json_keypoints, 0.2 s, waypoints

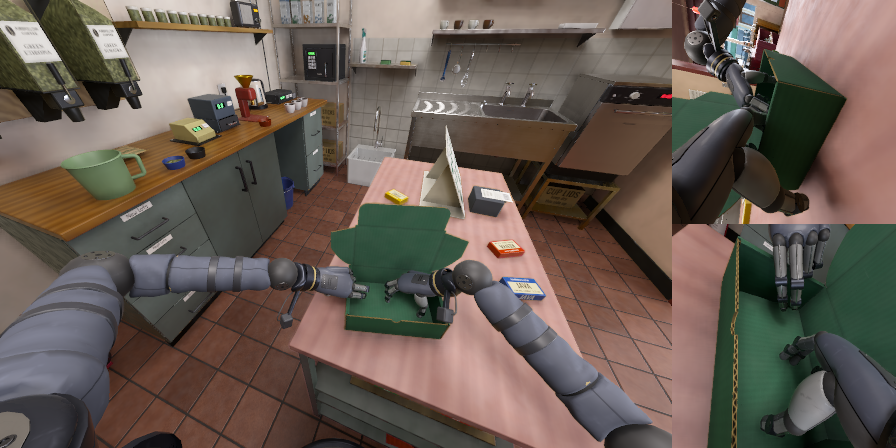R 507 -91 17, 1 0 -100, 39 92 1, 75, tips 14 2 124, 24 92 126, 5 93 125, -10 41 65, -21 39 58. L 506 72 39, 57 -21 -80, 8 98 -20, 80, tips 15 1 124, 24 -94 126, 6 -94 125, -10 -38 63, -21 -39 59. Base. Camera 126 21 598, 75 17 -63, 23 -97 0
{"right": {"points": [505.9, -90.8, 136.8, 488.6, -134.5, 16.5, 525.8, -46.7, 17.1], "thumb": [14.0, 2.0, 124.4], "index": [23.9, 91.8, 126.0], "middle": [5.4, 93.1, 124.9], "ring": [-9.9, 40.8, 64.7], "little": [-21.0, 39.3, 58.1]}, "left": {"points": [437.7, 97.0, 134.6, 509.6, 121.1, 28.9, 501.9, 23.1, 49.0], "thumb": [14.7, 1.3, 123.9], "index": [23.5, -94.0, 125.6], "middle": [5.9, -94.0, 125.5], "ring": [-9.7, -37.9, 63.4], "little": [-21.3, -38.6, 58.6]}, "base": [0.0, 0.0, 0.000]}

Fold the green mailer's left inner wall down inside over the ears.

{"right": {"points": [508.8, -91.0, 123.7, 488.6, -138.6, 4.8, 526.6, -48.0, 2.7], "thumb": [14.7, 0.1, 124.3], "index": [23.8, 93.5, 125.9], "middle": [6.1, 93.0, 125.2], "ring": [-10.0, 40.9, 64.0], "little": [-21.2, 39.6, 57.4]}, "left": {"points": [441.9, 92.8, 116.2, 510.3, 120.1, 8.9, 502.9, 21.2, 26.3], "thumb": [14.8, 1.4, 123.9], "index": [23.8, -94.1, 125.6], "middle": [5.8, -94.1, 125.5], "ring": [-10.6, -40.9, 74.8], "little": [-21.1, -38.6, 58.9]}, "base": [0.1, 0.0, 0.000]}
